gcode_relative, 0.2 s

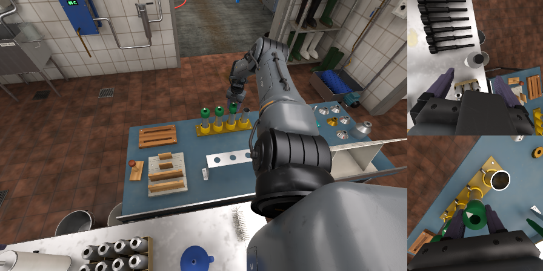R 89 -841 189, 0 1 -100, -94 35 0, 46. L 667 -1 425, 40 -14 -91, -7 -99 12, 94. Base. Head -83 54. Camera 169 -73 934, 7 -59 -80, -99 -12 0

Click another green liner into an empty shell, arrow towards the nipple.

T1 G91 G1 X0.1 Y1.1 Z-17.0 A0.0 B0.0 C0.0 S36.1
